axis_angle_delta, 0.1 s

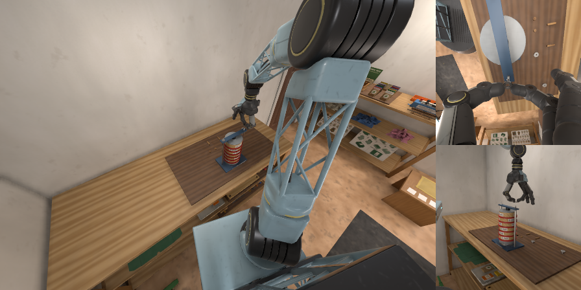R 619 -180 312, 0 0 -100, 100 8 0, 10, tips 0 -19 158, 30 94 176, 0 14 161, -30 94 176. Head -17 48. Camera 15 180 885, 64 -20 -74, -29 -96 0

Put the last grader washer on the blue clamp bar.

position: 0.0 0.1 -1.0; gripper: 0.0; thumb: 0.0 0.4 -0.2; index: 0.0 0.0 0.0; middle: 0.0 -0.8 -0.4; ring: 0.0 0.0 0.0
